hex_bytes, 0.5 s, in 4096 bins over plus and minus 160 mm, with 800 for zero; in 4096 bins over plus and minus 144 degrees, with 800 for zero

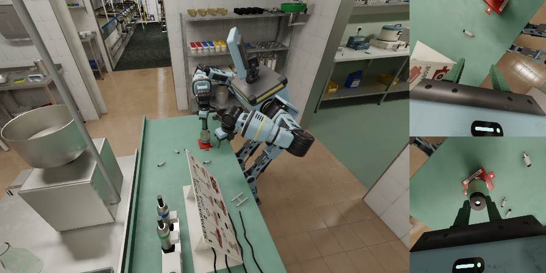R -16 718 1019, 1 100 0, -19 0 -98, 35. L 81 677 789, -13 97 21, 85 -1 53, 58. Base. Camera 875, -2 62 78, 100 2 0

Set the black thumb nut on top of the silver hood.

8087FF8037FD801AD6FED80080080080080080079F800800800
